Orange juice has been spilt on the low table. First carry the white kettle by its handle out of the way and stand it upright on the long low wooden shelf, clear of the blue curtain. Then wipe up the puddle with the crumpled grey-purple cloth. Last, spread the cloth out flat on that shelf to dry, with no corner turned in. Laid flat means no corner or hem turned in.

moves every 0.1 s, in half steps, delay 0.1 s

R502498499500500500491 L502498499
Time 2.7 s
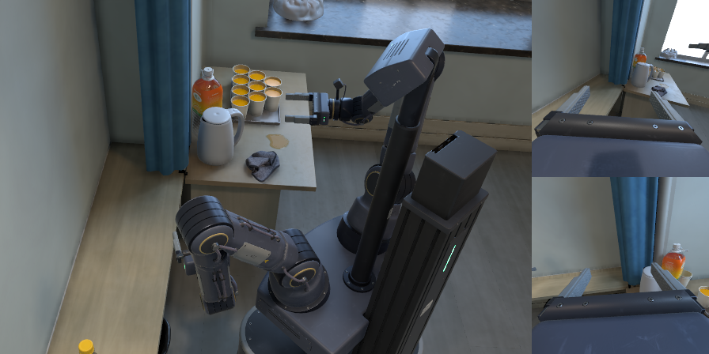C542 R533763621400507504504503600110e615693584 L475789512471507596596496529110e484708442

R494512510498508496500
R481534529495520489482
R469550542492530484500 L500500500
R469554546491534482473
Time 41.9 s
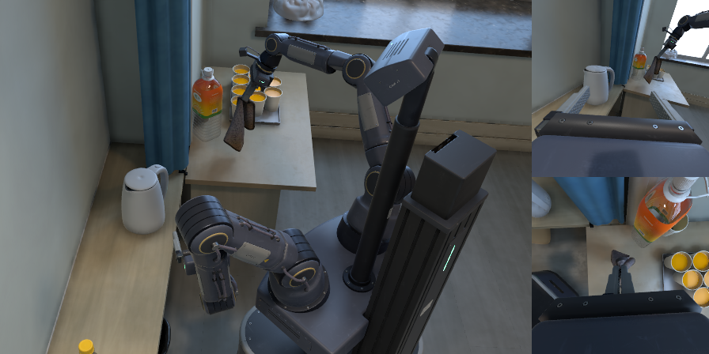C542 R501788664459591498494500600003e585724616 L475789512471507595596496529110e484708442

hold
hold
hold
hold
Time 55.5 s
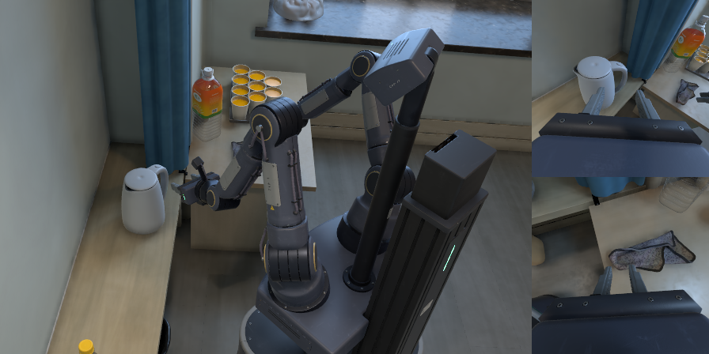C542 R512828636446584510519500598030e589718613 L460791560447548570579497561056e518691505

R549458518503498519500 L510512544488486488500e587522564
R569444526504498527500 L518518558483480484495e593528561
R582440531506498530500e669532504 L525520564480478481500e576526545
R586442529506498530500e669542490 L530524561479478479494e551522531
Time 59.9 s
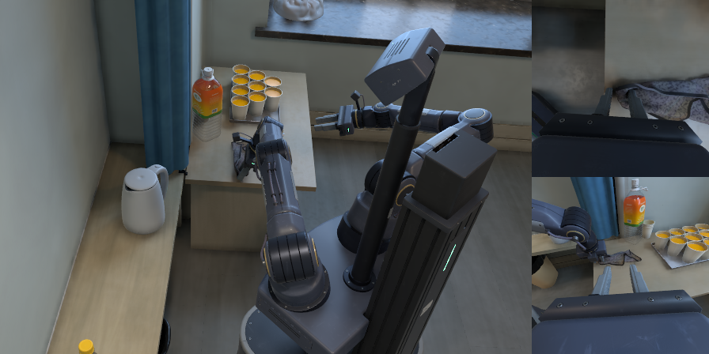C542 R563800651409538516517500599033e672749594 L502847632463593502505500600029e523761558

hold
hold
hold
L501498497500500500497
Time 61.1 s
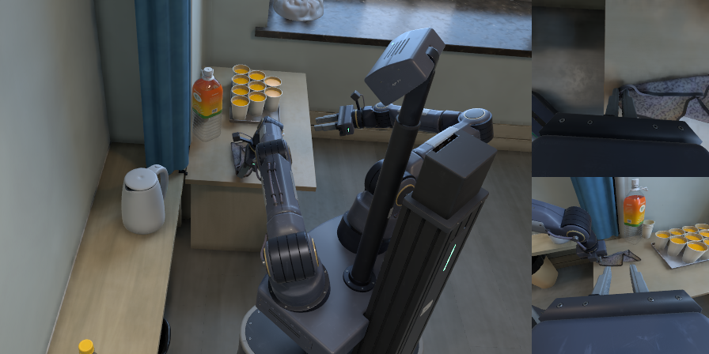C542 R563800651409538516517500599033e672749594 L502847632463593502505500600005e523762558

hold
hold
hold
hold
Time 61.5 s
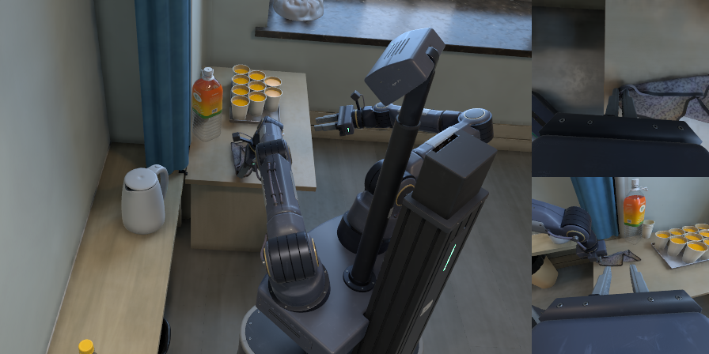C542 R563800651409538516517500599033e672749594 L502847632463593502505500600005e523762558

hold
hold
hold
hold
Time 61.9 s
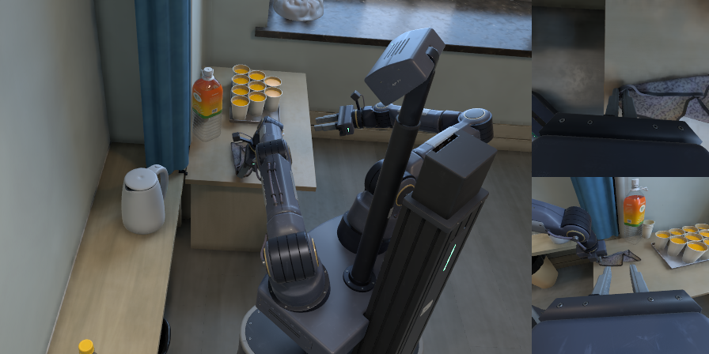C542 R563800651409538516517500599033e672749594 L502847632463593502505500600005e523762558

hold
hold
hold
hold
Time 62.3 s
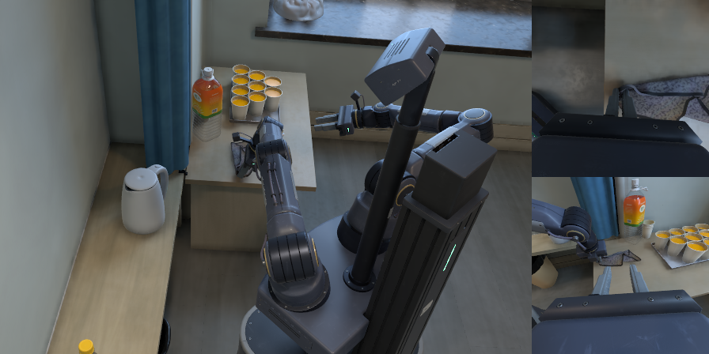C542 R563800651409538516517500599033e672749594 L502847632463593502505500600005e523762558

hold
hold
hold
hold
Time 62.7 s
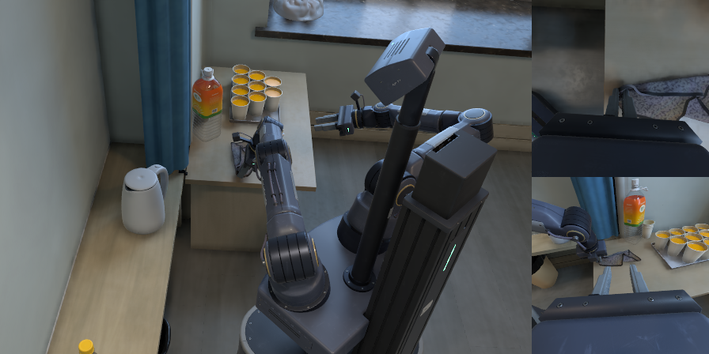C542 R563800651409538516517500599033e672749594 L502847632463593502505500600005e523762558

hold
hold
hold
hold
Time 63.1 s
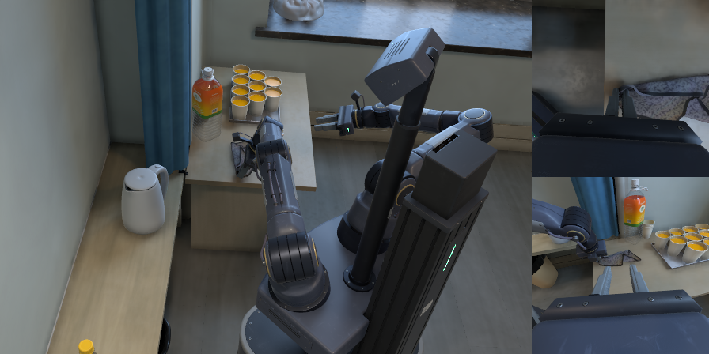C542 R563800651409538516517500599033e672749594 L502847632463593502505500600005e523762558

hold
hold
hold
hold
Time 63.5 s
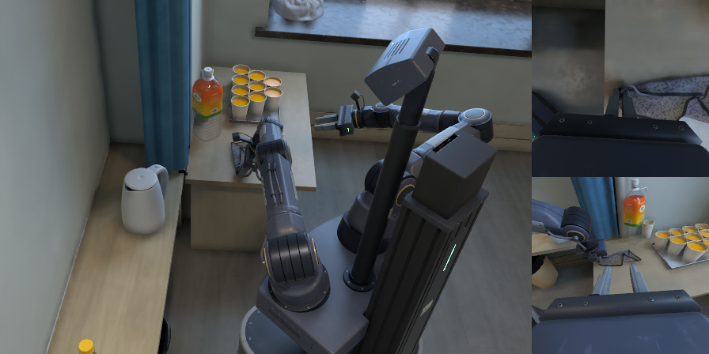C542 R563800651409538516517500599033e672749594 L502847632463593502505500600005e523762558

hold
hold
hold
hold
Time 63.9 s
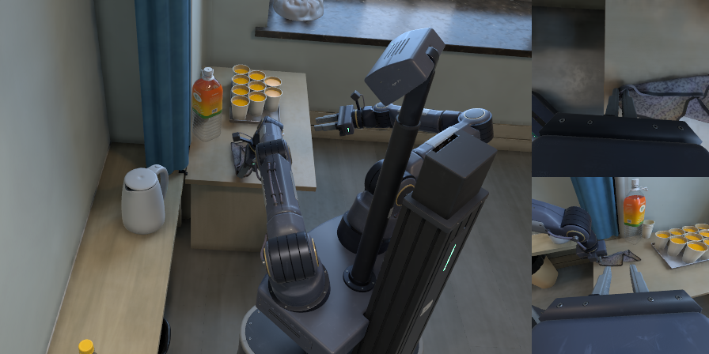C542 R563800651409538516517500599033e672749594 L502847632463593502505500600005e523762558

hold
hold
hold
hold
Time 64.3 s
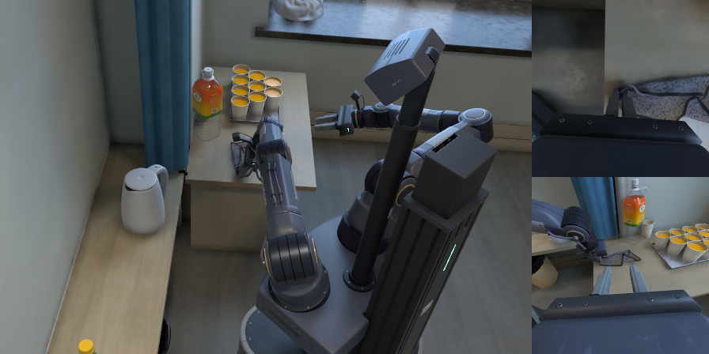C542 R563800651409538516517500599033e672749594 L502847632463593502505500600005e523762558

hold
hold
hold
hold
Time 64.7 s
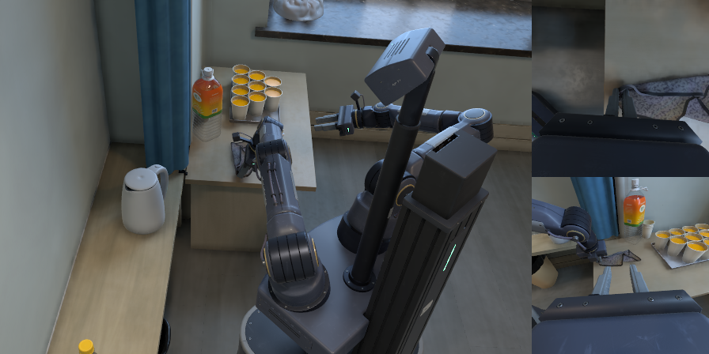C542 R563800651409538516517500599033e672749594 L502847632463593502505500600005e523762558

hold
hold
hold
hold
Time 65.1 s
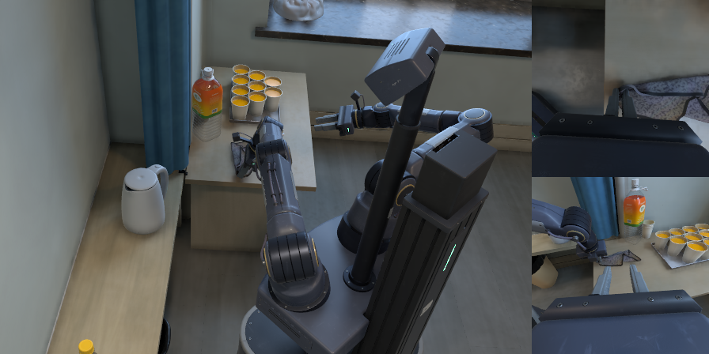C542 R563800651409538516517500599033e672749594 L502847632463593502505500600005e523762558

hold
hold
hold
hold
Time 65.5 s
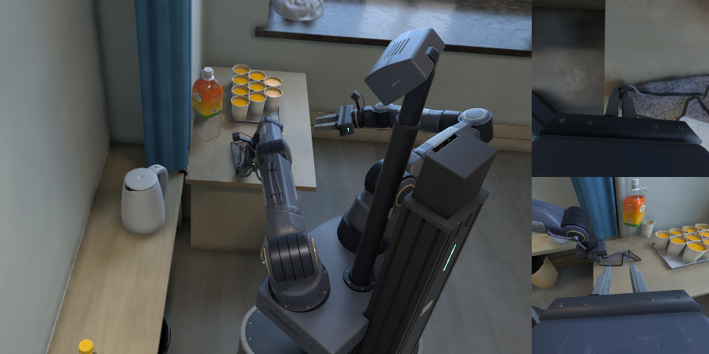C542 R563800651409538516517500599033e672749594 L502847632463593502505500600005e523762558

hold
hold
hold
hold
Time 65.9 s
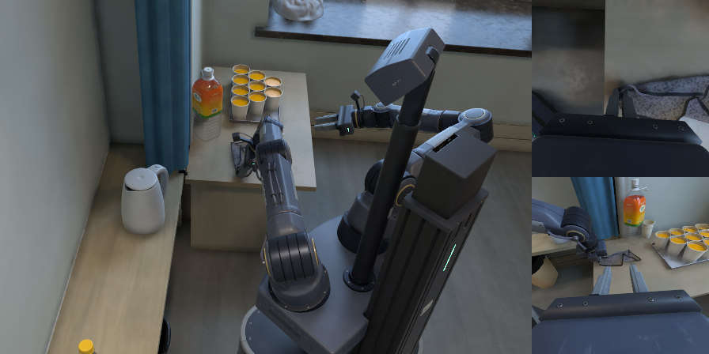C542 R563800651409538516517500599033e672749594 L502847632463593502505500600005e523762558

hold
hold
L498484492502496499500
L496468488504494498500
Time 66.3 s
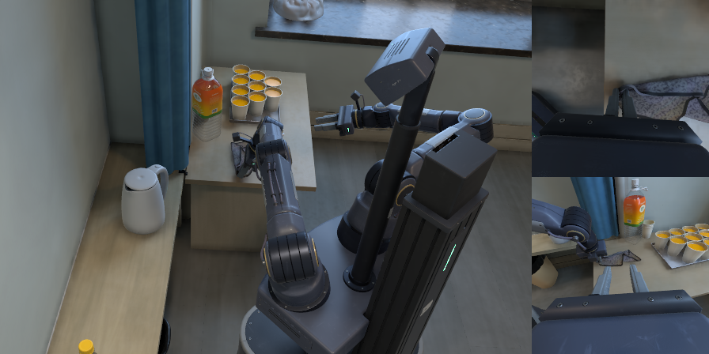C542 R563800651409538516517500599033e672749594 L502847632463593502505500600005e523762558

L493446486506490499495
L491432482508486498500
L488410475512482496500e487402473
L486396467513480494500e477394462
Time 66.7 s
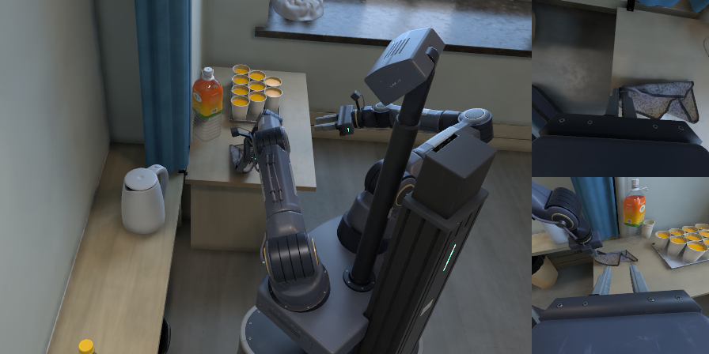C542 R563800651409538516517500599033e672749594 L500836629464593503497495600005e521750556

L485388465514476493500e468398453
L482394464515476495500e466410450
L481390462517474494500e474410443
L481396458517472494500
